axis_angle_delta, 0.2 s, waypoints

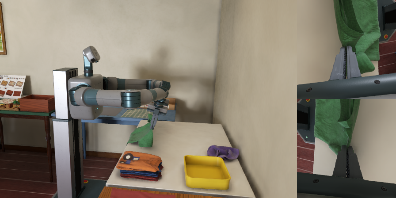R 529 -106 910, -24 14 -96, 97 -1 -24, 3. L 531 95 910, -24 -11 -96, -97 0 25, 4. Base. Camera 686 -1704 1472, -11 97 -22, 99 12 2

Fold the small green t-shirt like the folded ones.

right position: 4.0 0.0 -2.0; rotation: -0.15 -0.98 -0.11 0.5; gripper: 0.0
left position: 4.0 0.0 -2.0; rotation: 0.10 -0.99 0.09 0.9; gripper: 0.3
base: 0.0 0.0 0.0
